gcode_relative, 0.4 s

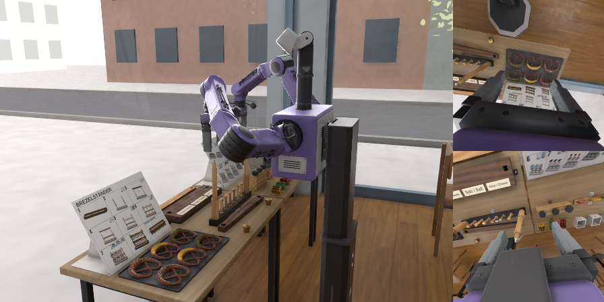R 514 -419 372, 0 0 -100, 0 -100 0, 94. L 308 295 452, 0 0 -100, 0 100 0, 94. Base. Camera -352 1580 792, 42 -88 -24, -90 -43 -1

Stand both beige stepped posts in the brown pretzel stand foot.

T2 G91 G1 X0.5 Y0.2 Z-0.2
M100 (base) 60.7 0.5 0.8
